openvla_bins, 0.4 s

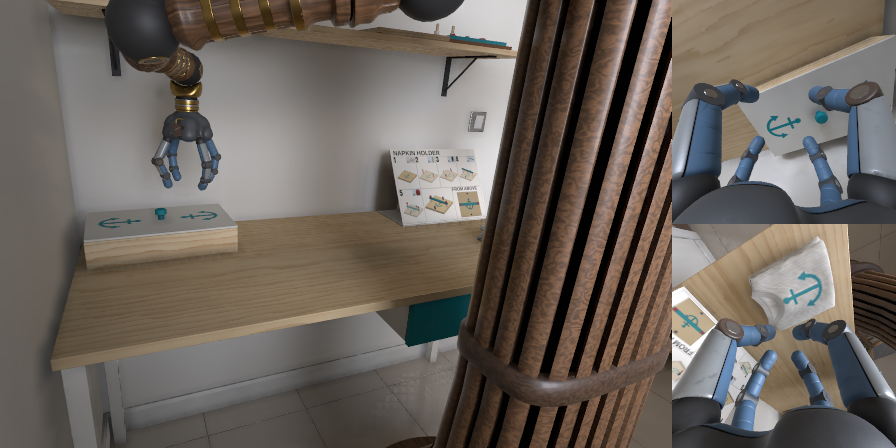R 624 -176 1399, -19 95 26, -69 6 -72, 41, tips 0 -30 179, 30 0 179, 0 30 179, -29 0 179. L -398 -122 1142, -8 94 32, -64 20 -74, 99, tips 0 59 179, 59 0 179, 0 -59 179, -59 0 179. Base. Camera 498, 7 -95 -32

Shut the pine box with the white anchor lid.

128 128 128 128 128 128 53 128 128 128 128 128 128 128 128 128 128 128 128 178 129 104 126 156 137 130 128 128 128 128 128 128 128 128 128 128 128 128 128 128 128
